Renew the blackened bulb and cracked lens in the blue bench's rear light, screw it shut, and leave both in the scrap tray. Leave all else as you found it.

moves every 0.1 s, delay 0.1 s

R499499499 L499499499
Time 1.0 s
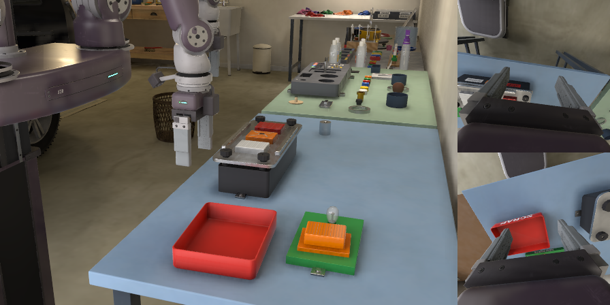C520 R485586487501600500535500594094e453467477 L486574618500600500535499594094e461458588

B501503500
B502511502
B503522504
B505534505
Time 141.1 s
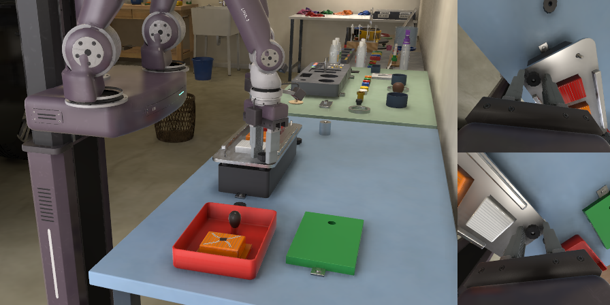C520 R522601523500600500572500430038e483485520 L524600603500600500562500421038e499478604

R499499500501442500500 L499499500500442500500
R499499500501442499500 L499499500500442500500
R499499500501442499500 L499500500500442500500
R499499500500442500500 L499500499500443500500
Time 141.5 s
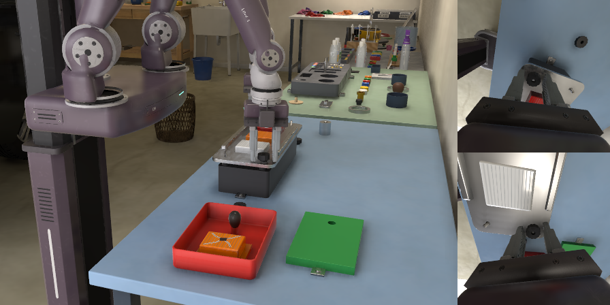C520 R522601523500600500600500510038e483485520 L524600603500600500600500497038e498478605

R499499500500443500500 L499499499500443500500
R499500500501443500500 L499499500500442500500
R499500499501443499500 L499499500500442500500
R499499499500442499500 L499499500500443501500
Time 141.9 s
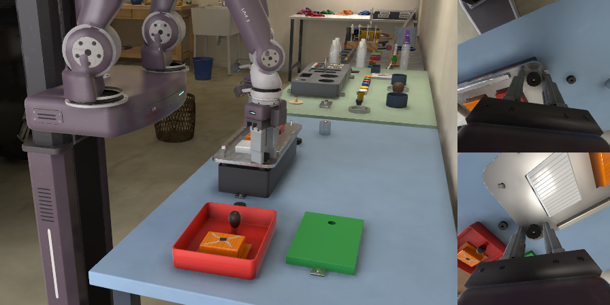C520 R522601523500600500557500582038e483485520 L524600603501600500567500574038e499478605

R499499500500442500500 L499499500500443501500
R499499500500442500500 L499499500500442500500
R499499500500443499500 L499499499500442500500
R499499500501443499500 L499499499501442500500
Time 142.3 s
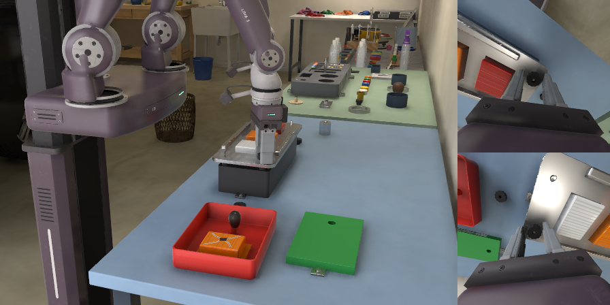C520 R522601523500600500484500599038e483485520 L524600603500600500497500600038e499478605

R499499500501442500500 L499500500501443500500
R499499499500442500500 L499499500500443500500
R499500499500442499500 L499499500500442499500
R499500500500443499500 L499499500500442499500
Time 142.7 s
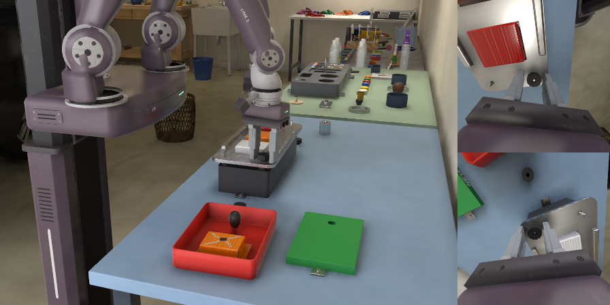C520 R522601522500600500409500541038e483485520 L524600603500600500415500553038e499478604

R499499500500443500500 L498499499500443500500
R499499500500442500500 L499499500500443500500
R499499500501442499500 L499499500500442500500
R499499500501447499500 L499499500500446500500
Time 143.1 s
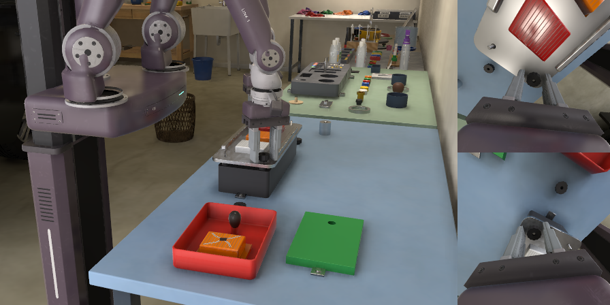C520 R522601523500600500406500467038e483485520 L524600603500600500402500480038e499478605

R499499499500467500500 L499499499501467500500
R499499499500488500462 L499499499501488500462
hold
hold
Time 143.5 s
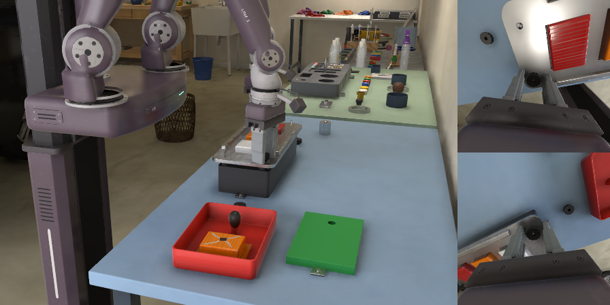C520 R522601523500600500443500418027e483485520 L524600603500600500433500426029e499478604

hold
R498499499500504500500 L499499500500505500500
R498499499500525500500 L499500500500525500500
R498499499499547500500 L499500500499547500500
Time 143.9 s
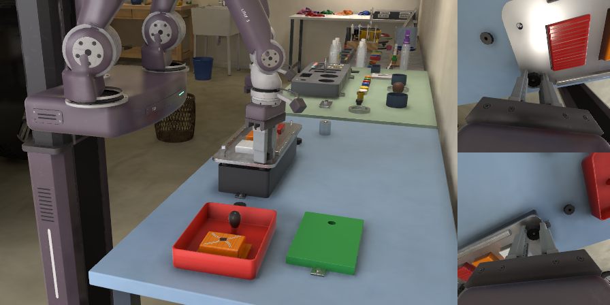C520 R522601523500600500442500419026e483485520 L524600603500600500431500428026e499478604

R499499499499557500500 L499500500499557500500
R499499500500559500500 L499500500499559500500
R499499500500559501500 L499500500499559500500
R499499500500559501500 L499500500499558500500
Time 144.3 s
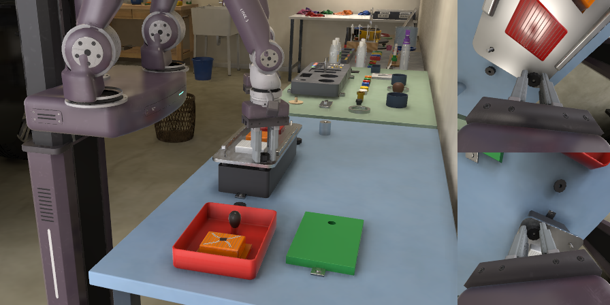C520 R522601522501600500401501484026e482485520 L524600603500600500400500498026e499478604

R500499500499559501500 L500500500500559500500
R500499500499559501500 L500500500500559500500
R501499500500559501500 L500500500500558500500
R501499500500559500500 L500499500500559500500
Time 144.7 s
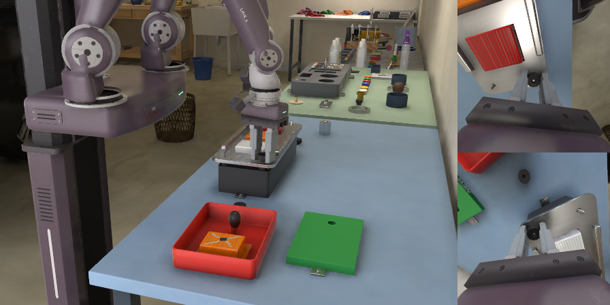C520 R521601523500600499425501566026e482485520 L524600603500600500435500576026e499478604

R501499499500559500500 L500499500500559500500
R502499499500559500500 L500500500500559500500
R502499499500558500500 L500500500500559500500
R502499498500558500500 L500500500500558500500
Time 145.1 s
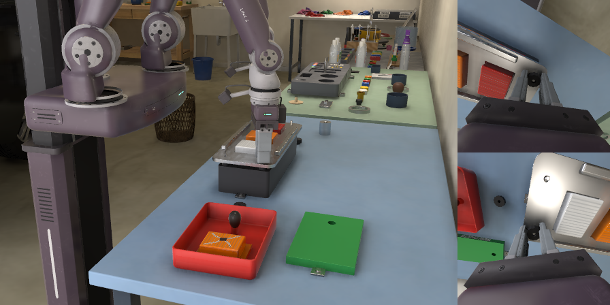C520 R521601523500600500505500600026e483485521 L524600603500600500518500598026e499478604

R502499498500559500500 L500500499500558500500
R502499497499559500500 L500500499500559500500
R500500498499559500500 L500500499500559500500
R500499498499559500500 L499499499500559500500
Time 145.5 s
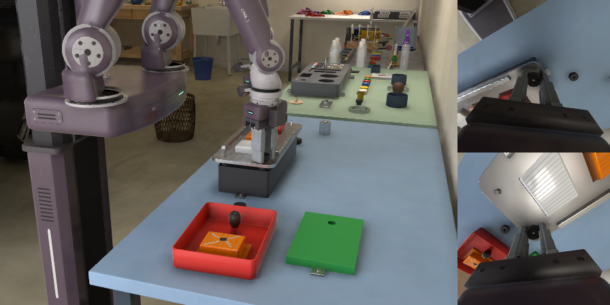C520 R522601523499600500580500560025e483485520 L524600603500600500587500549026e499478604

R500499498499560500500 L499499500500560500500
R500499498499560500500 L499499500500560500500
R500500498499561500500 L499500500500560500500
R500500499499558500500 L499500499500557500500
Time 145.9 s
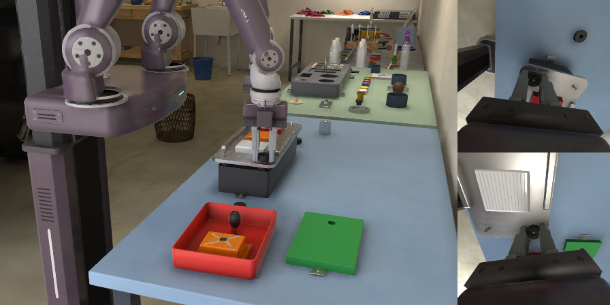C520 R522601523500600501598500478025e483485520 L524600603500600500594500465025e499478604

R500500500499538500500 L499500499500537500500
L500499500500515500500
R501499499500504500500 L500499500
hold
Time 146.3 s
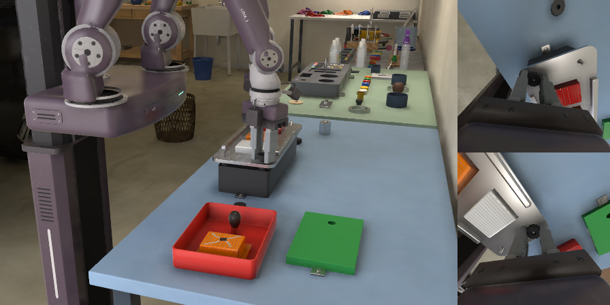C520 R521601523500600500572500431026e483485520 L524601603500600500563500422026e500478604

R501499499500503500500 L500499500500504500500
R501499499500517500500 L500499500500518500500
R501499499500529500500 L500499500500530500500
R501499499500522500500 L499499499500522500500
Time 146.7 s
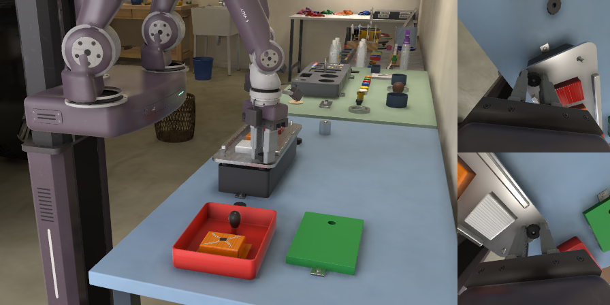C520 R521601523500600500564500423026e483485520 L524601603500600500553500415026e500478604

hold
R501499499500503499500
L498499499500501500500
hold
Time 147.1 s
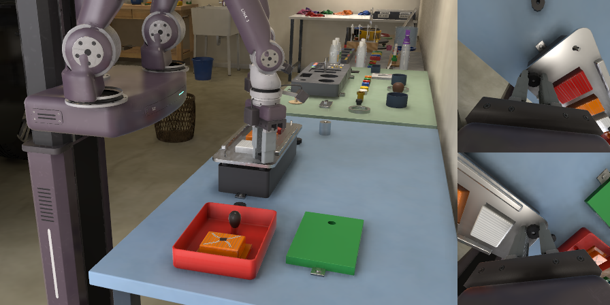C520 R521601523500600500549500413025e483485520 L524600603500600500536500407025e500478604

hold
R501499499500502499519 L499499499500500500519
hold
hold
hold
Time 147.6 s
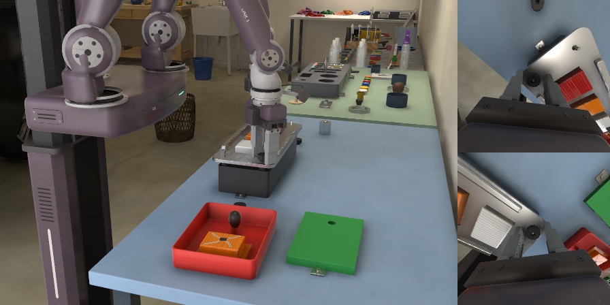C520 R522601523500600500548500412044e483485520 L524600603500600500536500407044e500478604

R498498500
R498492500 L498495500
R499485500500499500500 L498489500
R499481499500494500500 L499484500
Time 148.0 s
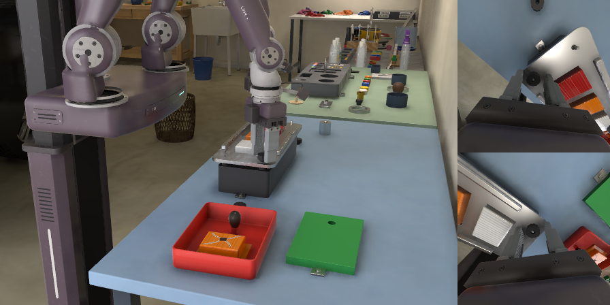C520 R522600523500600500548500412044e482484520 L524600603500600500536500407044e499477604

R497481498500487500503 L501482501500497500503
R495483494501472500500 L505484503500489500500
R492486490501457500500 L510488506500480500500
R490491486500449500500 L516493509500470500500
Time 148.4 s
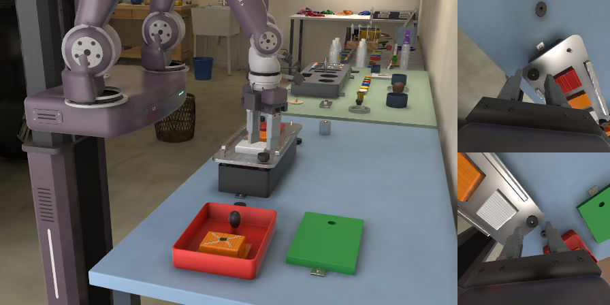C520 R521591521501600500573500432047e477480519 L526592604500600500546500411047e494473605

R488496483500446500500 L520497511500462500500
R488500483500444500500 L522499512501458500500
R488503483500443500500 L522500512501457500500
R487505483500444500500 L522502512500456500500
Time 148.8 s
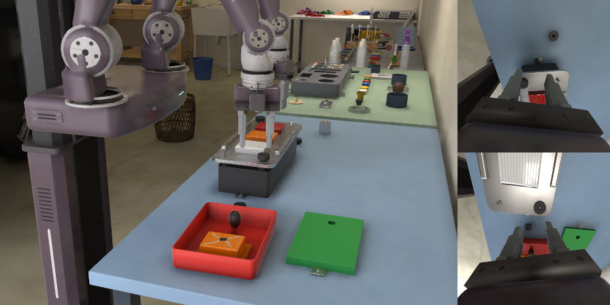C520 R516590515500600500600500496047e473477516 L534591608500600500583500444047e498475608

R487507484500444499500 L521505512500456499500
R489510485500444499500 L520508512501456499500
R490513486500444500500 L520510512501457500500
R491516489500444500500 L518514510500457500500
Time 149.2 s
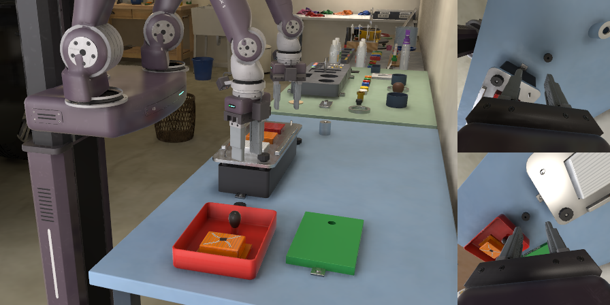C520 R511594507501600500561499579047e473477512 L545594614500600500599500516047e504479611

R493517491500444500500 L516517509500456499500
R495518492500444499500 L512520507501456499500
R495519494500444499500 L509522505501457500500
R496519496500444499500 L506521503500461500500
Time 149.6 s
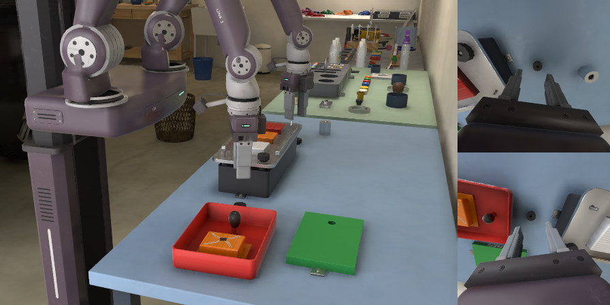C520 R508602503500600501481499598047e476482509 L552603617500600500568500573047e512486613

R496519497499447500500 L503519502500467499500
R498517498499457499500 L501516501501478499500
R499515499500469499500 L499513500500488500500
R499511499500483500500 L499508500500495500500
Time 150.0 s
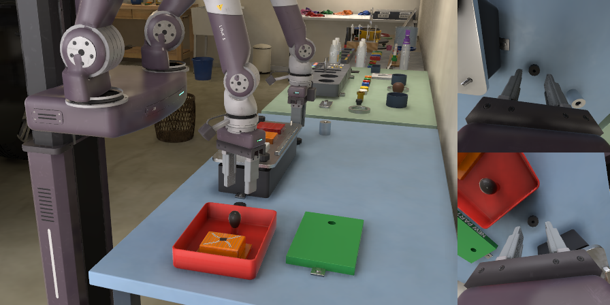C520 R508610502500600500421500562047e481488508 L553611618500600500532500595047e517493614

R498507499 L499504500500498499500
R498504500 L499501500
R499501500
hold
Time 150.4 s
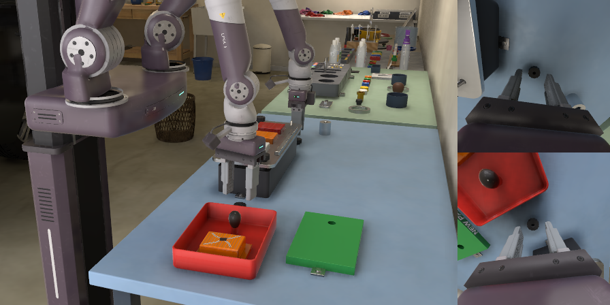C520 R507614502500600500416500554047e483491507 L553613618500600500529500596047e519495615

hold
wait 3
R499505499500503500500 L500505500500496500500
R500512499500505500500 L500511500500493500500
R500516499500504500500 L500516500500495500500
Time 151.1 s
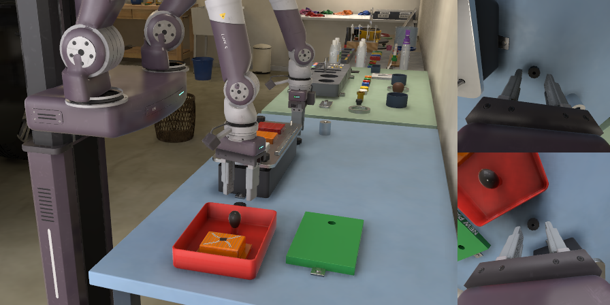C520 R508614502500600500416500554047e484491507 L553613618500600500528500596047e519496615

R500517499 L500517500
R499513499 L499513500
R498507500 L498507500
R498503500 L499502500
